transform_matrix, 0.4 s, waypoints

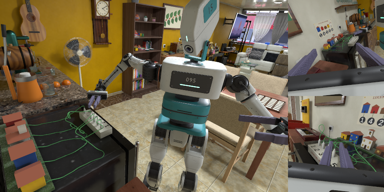R 230 -538 111, 95 31 -3, 31 -95 1, 21. L 422 213 291, 7 -100 -7, -99 -6 -15, 128. Base. Camera 963 -28 590, -88 -23 -42, -28 96 7
right matrix: 0.022 0.311 0.950 0.230 0.014 -0.950 0.311 -0.538 1.000 0.006 -0.026 0.111; gripper: 0.021
left matrix: -0.144 -0.987 0.071 0.422 -0.080 -0.060 -0.995 0.213 0.986 -0.149 -0.070 0.291; gripper: 0.128
base: 0.000 0.000 0.000

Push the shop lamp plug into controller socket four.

right matrix: -0.109 0.308 0.945 0.217 -0.028 -0.951 0.307 -0.542 0.994 0.007 0.113 0.190; gripper: 0.060
left matrix: -0.144 -0.987 0.071 0.422 -0.079 -0.060 -0.995 0.213 0.986 -0.149 -0.070 0.290
